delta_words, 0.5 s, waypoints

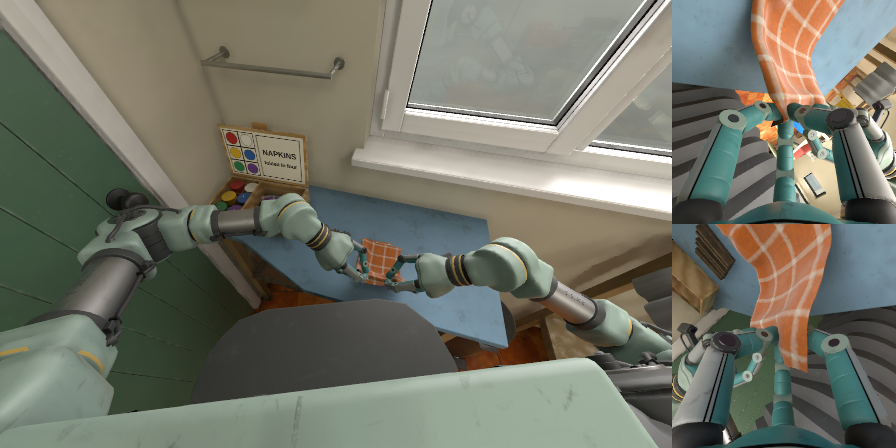R 137 525 233, -66 73 19, 4 29 -96, 4, tips 0 -12 145, 7 4 144, -9 3 144. L 66 526 252, 65 74 -18, 55 -29 79, 3, tips 0 10 144, 8 -4 144, -9 -3 144. Base. Head -6 52. Camera 623, 0 79 62, 100 0 0

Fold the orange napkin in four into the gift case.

R right 8 up 99 away 60 tipnear 1 ccw 2 tipright 10 close 4t500512494i486492491m515493491 L right 12 up 99 away 58 tipaway 5 cw 2 tipleft 11 close 3t500498499i495503497m506502497 B500500500
